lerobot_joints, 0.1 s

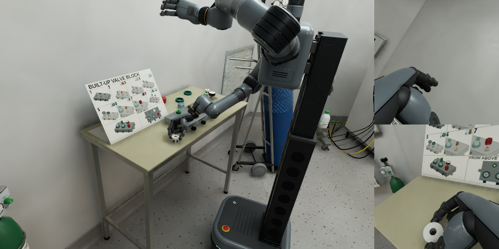R joints 20 3 -66 77 -5 -37 97, 453 231 881, -12 68 -72, 99 4 -13, 18, tips 16 21 123, 25 68 125, 6 44 71, -13 40 63. L joints -31 103 63 142 -142 50 -31, 494 166 1439, 74 -64 -21, -67 -67 -32, 96, tips 17 13 122, 29 -106 123, 6 -107 125, -18 -107 121. Torso joints 801. Base. Camera 31 1163 1493, 32 -82 -47, -92 -39 5
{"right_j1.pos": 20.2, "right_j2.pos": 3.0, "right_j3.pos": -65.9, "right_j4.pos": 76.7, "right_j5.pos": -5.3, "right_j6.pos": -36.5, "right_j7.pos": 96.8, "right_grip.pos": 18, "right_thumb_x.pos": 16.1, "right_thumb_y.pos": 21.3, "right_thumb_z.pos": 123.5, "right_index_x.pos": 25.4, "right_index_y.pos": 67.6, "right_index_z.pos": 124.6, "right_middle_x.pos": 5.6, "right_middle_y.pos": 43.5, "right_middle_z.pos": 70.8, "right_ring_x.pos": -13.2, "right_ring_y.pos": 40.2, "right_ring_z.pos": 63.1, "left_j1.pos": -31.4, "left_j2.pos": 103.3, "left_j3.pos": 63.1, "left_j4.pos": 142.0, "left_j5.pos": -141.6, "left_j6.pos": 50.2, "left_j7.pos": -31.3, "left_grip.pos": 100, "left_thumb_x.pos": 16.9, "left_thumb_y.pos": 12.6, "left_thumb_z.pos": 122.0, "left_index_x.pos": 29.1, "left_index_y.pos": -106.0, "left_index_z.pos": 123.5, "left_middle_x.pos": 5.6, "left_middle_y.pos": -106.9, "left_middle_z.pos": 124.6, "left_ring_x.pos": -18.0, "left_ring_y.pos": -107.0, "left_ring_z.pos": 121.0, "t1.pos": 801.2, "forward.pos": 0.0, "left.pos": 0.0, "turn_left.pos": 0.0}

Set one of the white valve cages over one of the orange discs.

{"right_j1.pos": 21.1, "right_j2.pos": 5.9, "right_j3.pos": -65.4, "right_j4.pos": 83.4, "right_j5.pos": -0.8, "right_j6.pos": -41.4, "right_j7.pos": 94.8, "right_grip.pos": 3, "right_thumb_x.pos": 17.7, "right_thumb_y.pos": 35.1, "right_thumb_z.pos": 120.5, "right_index_x.pos": 24.4, "right_index_y.pos": 54.6, "right_index_z.pos": 121.6, "right_middle_x.pos": 5.6, "right_middle_y.pos": 43.5, "right_middle_z.pos": 67.8, "right_ring_x.pos": -13.2, "right_ring_y.pos": 40.2, "right_ring_z.pos": 60.1, "left_j1.pos": -31.4, "left_j2.pos": 103.5, "left_j3.pos": 63.1, "left_j4.pos": 142.0, "left_j5.pos": -141.6, "left_j6.pos": 50.4, "left_j7.pos": -31.2, "left_grip.pos": 100, "left_thumb_x.pos": 16.8, "left_thumb_y.pos": 12.6, "left_thumb_z.pos": 122.0, "left_index_x.pos": 29.1, "left_index_y.pos": -105.9, "left_index_z.pos": 123.5, "left_middle_x.pos": 5.6, "left_middle_y.pos": -106.9, "left_middle_z.pos": 124.6, "left_ring_x.pos": -18.0, "left_ring_y.pos": -107.0, "left_ring_z.pos": 121.0, "t1.pos": 801.3, "forward.pos": 0.0, "left.pos": 0.0, "turn_left.pos": 0.0}
